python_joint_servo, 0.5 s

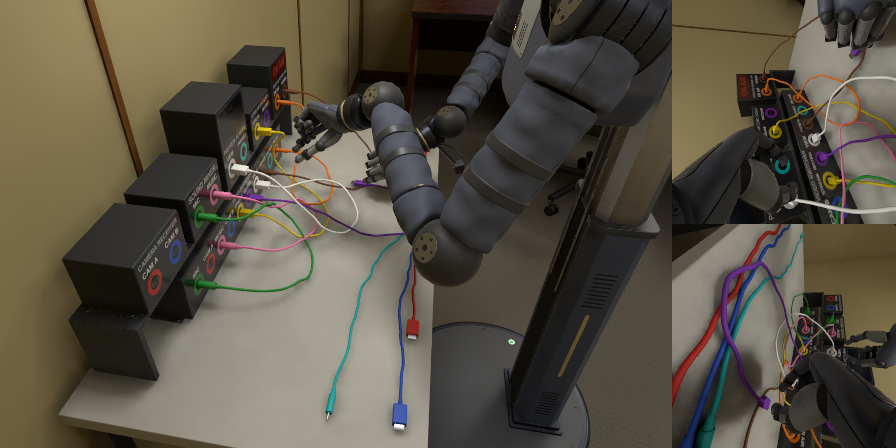R joints 1 52 -66 117 -48 -39 27, 369 -165 42, 71 -25 -65, 38 92 5, 8, tips 15 30 124, 15 63 126, 7 43 74, -10 40 66, -22 39 59. L joints 24 18 -59 115 -9 -67 -16, 500 -7 184, 70 28 -65, -38 93 0, 15, tips 15 -26 124, 15 -68 125, 6 -43 74, -10 -41 66, -22 -39 60. Torso joints 800. Base. Camera 266 829 673, 15 -78 -61, -98 -18 0
right.servo_j([0.011, 0.907, -1.145, 2.044, -0.831, -0.686, 0.479])
right.gripper.move(0.008)
right.move_thumb(0.015, 0.030, 0.124)
right.move_index(0.015, 0.063, 0.126)
right.move_middle(0.007, 0.043, 0.074)
right.move_ring(-0.010, 0.040, 0.066)
right.move_little(-0.022, 0.039, 0.059)
left.servo_j([0.422, 0.312, -1.032, 2.006, -0.162, -1.164, -0.284])
left.gripper.move(0.015)
left.move_thumb(0.015, -0.026, 0.124)
left.move_index(0.015, -0.068, 0.125)
left.move_middle(0.006, -0.043, 0.074)
left.move_ring(-0.010, -0.041, 0.066)
left.move_little(-0.022, -0.039, 0.060)
torso.move(0.800)
base.move(0.000, 0.000, 0.000)

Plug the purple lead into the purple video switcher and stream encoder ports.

right.servo_j([0.012, 0.987, -1.121, 1.991, -0.958, -0.432, 0.591])
right.move_thumb(0.015, 0.031, 0.124)
right.move_index(0.015, 0.063, 0.125)
right.move_middle(0.006, 0.043, 0.073)
right.move_ring(-0.010, 0.040, 0.065)
left.move_thumb(0.015, -0.025, 0.124)
left.move_index(0.015, -0.067, 0.125)
left.move_middle(0.006, -0.044, 0.074)
left.move_ring(-0.010, -0.041, 0.065)
left.move_little(-0.021, -0.039, 0.060)
